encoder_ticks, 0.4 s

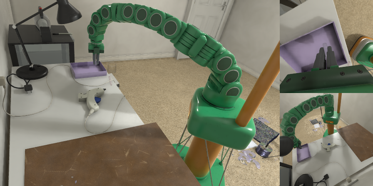R joints -25 23 23 6 -16 27 -139, 820 -115 821, 0 -1 -100, -84 -54 1, 10. Camera 265 943 1388, 18 -82 -54, -94 -30 15
1760,2307,2313,2121,1864,2352,470,10

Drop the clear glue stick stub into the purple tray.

1767,2325,2313,2117,1903,2341,445,28
